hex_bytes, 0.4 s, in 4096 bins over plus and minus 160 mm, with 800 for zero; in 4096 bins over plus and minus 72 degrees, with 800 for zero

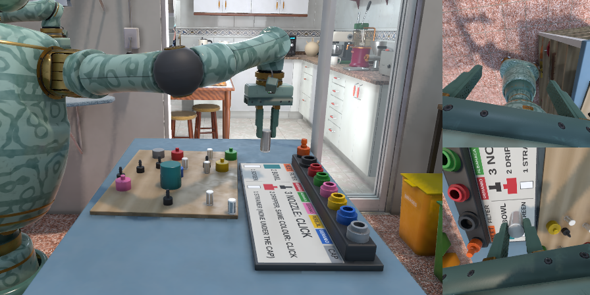R 116 245 924, -1 100 1, -98 -1 -17, 24. L -574 153 1344, 0 100 0, 95 0 -32, 110. Base. Camera 384, 0 30 96, 100 -1 0

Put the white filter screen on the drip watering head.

7C63B378E7FB7F39C0CE2800800800800800800000800800800
